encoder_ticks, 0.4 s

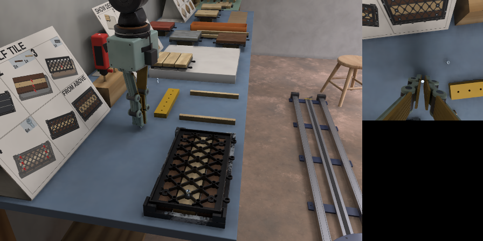R joints -1 57 96 0 27 15, 851 10 1, 0 0 -100, -26 -97 0, 7. Torso joints 228. Camera 563 777 452, 18 -85 -50, -98 -21 -1
2041,2693,3144,2050,2355,2223,7,228

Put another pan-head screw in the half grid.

2009,2629,3201,2050,2362,2255,0,228
